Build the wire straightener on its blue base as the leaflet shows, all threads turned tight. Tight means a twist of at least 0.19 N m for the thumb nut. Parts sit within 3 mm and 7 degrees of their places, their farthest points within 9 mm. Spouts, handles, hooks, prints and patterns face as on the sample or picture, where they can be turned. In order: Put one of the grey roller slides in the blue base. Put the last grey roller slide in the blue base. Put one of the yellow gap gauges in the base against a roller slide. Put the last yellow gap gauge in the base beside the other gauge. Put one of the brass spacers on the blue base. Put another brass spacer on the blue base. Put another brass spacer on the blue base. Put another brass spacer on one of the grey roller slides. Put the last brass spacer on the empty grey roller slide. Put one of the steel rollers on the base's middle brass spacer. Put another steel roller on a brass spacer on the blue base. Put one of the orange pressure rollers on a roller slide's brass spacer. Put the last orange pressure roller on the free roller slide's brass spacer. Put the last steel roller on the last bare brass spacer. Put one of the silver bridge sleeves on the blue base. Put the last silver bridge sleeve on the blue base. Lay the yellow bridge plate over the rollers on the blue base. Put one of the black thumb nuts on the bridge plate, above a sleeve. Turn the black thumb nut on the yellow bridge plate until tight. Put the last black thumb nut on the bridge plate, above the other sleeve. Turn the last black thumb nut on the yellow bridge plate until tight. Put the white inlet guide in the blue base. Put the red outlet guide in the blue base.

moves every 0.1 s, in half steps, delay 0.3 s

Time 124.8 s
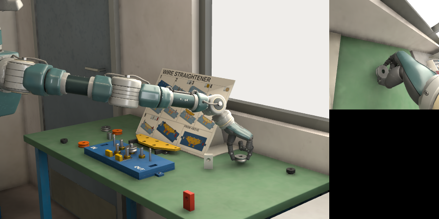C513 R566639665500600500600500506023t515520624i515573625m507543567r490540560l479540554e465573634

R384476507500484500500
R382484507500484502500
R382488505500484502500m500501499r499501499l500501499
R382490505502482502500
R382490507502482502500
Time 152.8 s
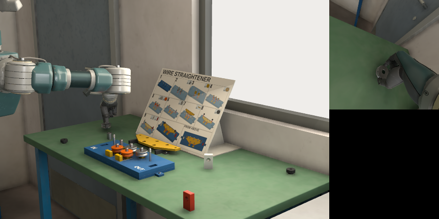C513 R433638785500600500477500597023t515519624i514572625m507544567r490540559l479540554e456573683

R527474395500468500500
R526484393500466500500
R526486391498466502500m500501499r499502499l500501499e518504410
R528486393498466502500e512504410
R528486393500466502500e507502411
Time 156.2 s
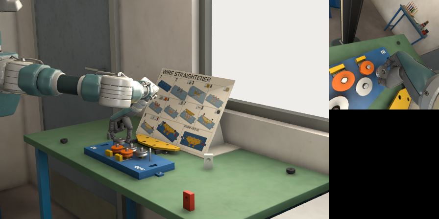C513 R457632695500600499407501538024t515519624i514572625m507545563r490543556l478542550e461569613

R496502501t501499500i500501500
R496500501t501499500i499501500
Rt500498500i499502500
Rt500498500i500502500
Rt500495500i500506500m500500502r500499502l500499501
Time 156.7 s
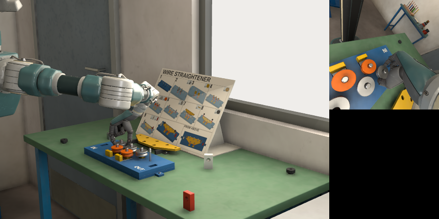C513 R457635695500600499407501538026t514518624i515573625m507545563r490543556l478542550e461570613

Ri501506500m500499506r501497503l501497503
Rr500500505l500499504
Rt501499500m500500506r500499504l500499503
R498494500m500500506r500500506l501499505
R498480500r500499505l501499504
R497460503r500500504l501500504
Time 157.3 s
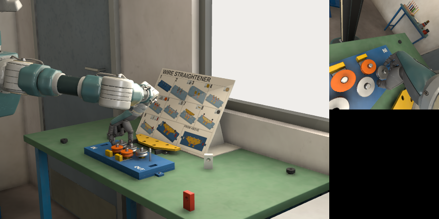C513 R457635695500600499407501538035t514512624i515580625m507544568r490541559l478540553e461570614

R493432513500504500500
R487416530500512500500t500504500i500497500
R479428559500524498500t500509500i500495500
R471456584500534500500t500510500i500495500
R468482597500538500500t500504500i500495500e515496551
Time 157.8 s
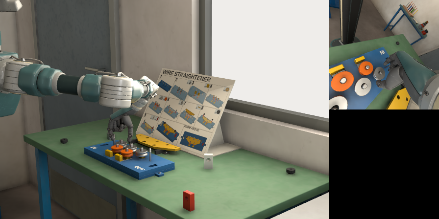C513 R457628696500600499408500539035t515512624i515581625m507544574r490540566l479539559e461568613

R468494599500540500500t500503500i500495500e515496554
R466500599502540498500t500501500i500498500e513494560
R466500599502540498500t500508499i501492499m500500499r500500498l500500499
R466500599502540498500t500501500i500498500m500500501r500499500l500499500
R466502599502540498500t500507499i501492499m500500499r500500499l500500499
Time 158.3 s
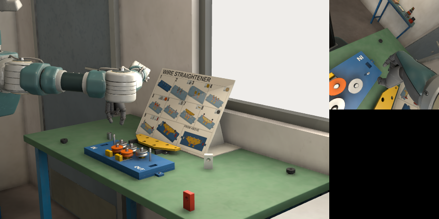C513 R451618716500600499422501562023t515521624i515573625m507544574r490540566l479539559e464566624

R465508601502542498500t500497500i500502500m500500501r500500501l500500501
R469520595502540500500
R476554572500530500500e497514561
R484580546500518498500e496522546
R492584519502510498500
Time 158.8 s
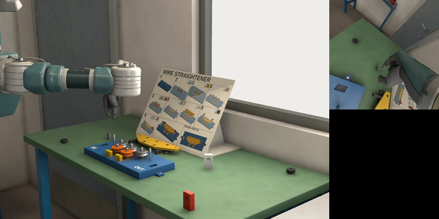C513 R443618741500600500448500585014t515527624i516567625m507544573r490540565l479539559e466565641

R497568505
R498538500
R496518499
hold
hold
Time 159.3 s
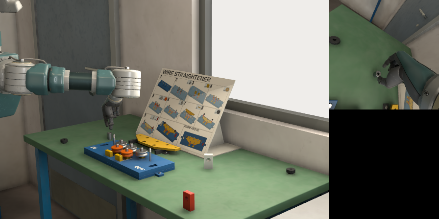C513 R440633752500600500462500592020t515522624i516571625m507544574r490540566l478539560e466570651

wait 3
R498512498
R500522498t500502500i500499500
R500526498t500504500i500497500
R498520500
R496512499t500504500i500497500
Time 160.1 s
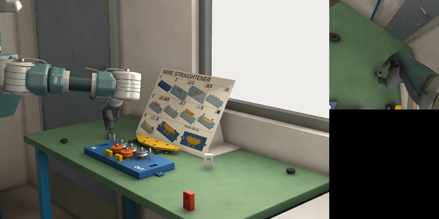C513 R440637752500600501462499592020t515522624i516571625m507544574r490540566l478539560e466572651

Rt500503500i500497500
Rt500503500
Rt500503500i500497500
Rt500503500i500497500
Rt500503500i500497500
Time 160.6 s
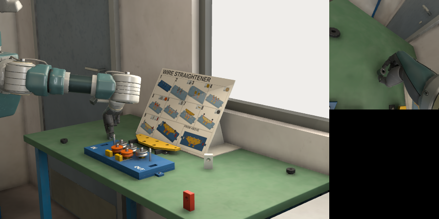C513 R440641752500600501462499592013t515527624i516567625m507544574r490540566l478539560e465574652

Rt500499500i499500500
Rt500505499i500495499m500500499r500500499l500500499
Rt500510497i501490497m500500497r500500497l501500497
R498492500t501513496i502487496
R498478500m500500497r500500497l501501497
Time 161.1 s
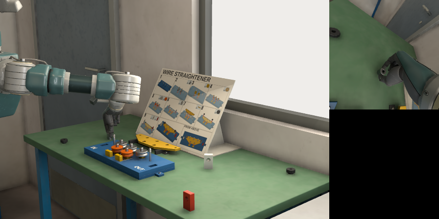C513 R440641752500600501462499592010t515529624i515565625m507544574r490540566l478539560e465574652

R500452492500502500500t501513496i502487496m500500497r500500497l501501497
R501426478500508500500m500500497r500500497e506458473
R506420452498518500500m500500497r500500497l500500498e507456442
R512432427498528500500e503464413
R516454407500534500500m500500497r500501497l500500498e497476395
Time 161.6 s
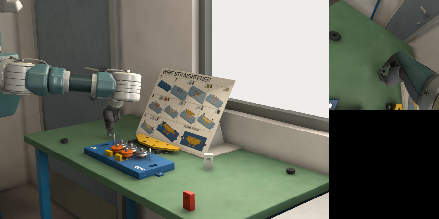C513 R441635751500600501463499593007t515532624i515563625m507544570r490540561l479540555e466572650

R518468400500536500500e490478389
R519478398500538500500m500500497l500501498
R518480400498538500500
R515488403498536500500m500501498r500501499
R516494409498534500500
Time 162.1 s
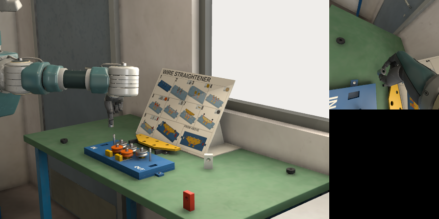C513 R445622730500600501488499599007t515532624i515563625m507544565r490541558l479540552e465564629

R513500425500528500500
R508502444500520500500t502513496r499501499l500501499
R503506470498512500500
R501506488
hold
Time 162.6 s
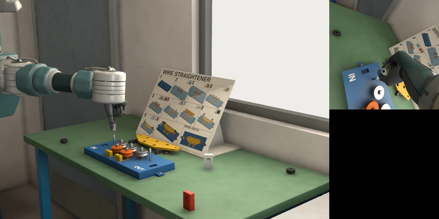C513 R449620708500600501517499599007t515532624i515563625m507545563r490542557l478541551e457563604

hold
hold
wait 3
R498504500502500500500
R498508500
R496512499502502498500
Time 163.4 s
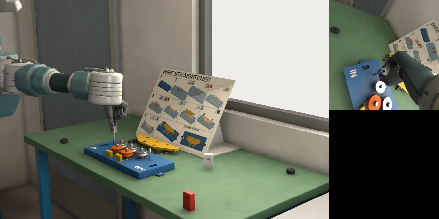C513 R449621705500600500520500598007t515532624i515563625m507545563r490542556l478542551e455563600

R496514499
R496522499
R498528500
R498534502
R498534502
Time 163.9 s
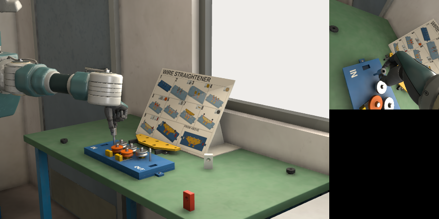C513 R450624705501600501521499598007t515532624i515563625m507545563r490542556l478542551e454564599

R496534499
R496530499
R496522499
R498512502t501509498i501490498
R498506502t500503499i500497499
